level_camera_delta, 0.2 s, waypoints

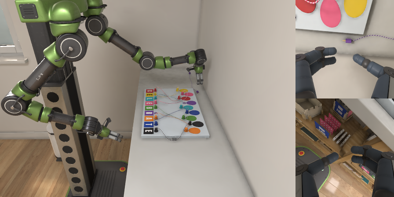R -187 828 977, 75 64 18, 56 -45 -70, 25, tips 0 -21 130, 12 21 131, -12 21 130. L 353 678 1403, 11 99 0, 3 0 100, 34, tips 0 26 130, 12 -25 131, -12 -25 131. Base. Camera 1629, -1 50 87, 100 3 0

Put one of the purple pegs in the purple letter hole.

R500500499501500499501t500499500i500500500m500500500 L500499499499500500501t500500500i500500500m500500500 B502507500
